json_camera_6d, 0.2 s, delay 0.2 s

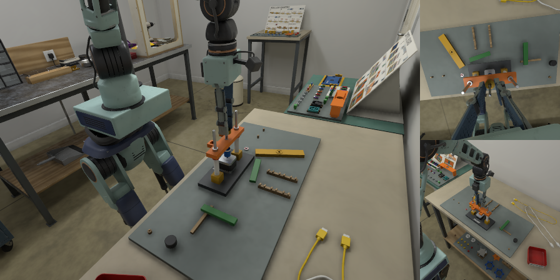R 42 -42 622, 8 84 54, -40 52 -75, 25. Base. Camera 475, -7 -84 -53
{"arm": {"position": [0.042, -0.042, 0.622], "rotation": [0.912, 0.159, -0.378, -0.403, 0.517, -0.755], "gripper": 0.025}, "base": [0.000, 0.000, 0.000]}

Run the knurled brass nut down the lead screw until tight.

{"arm": {"position": [0.042, -0.040, 0.623], "rotation": [0.214, 0.512, -0.832, -0.974, 0.171, -0.145], "gripper": 0.020}, "base": [0.000, 0.000, 0.000]}
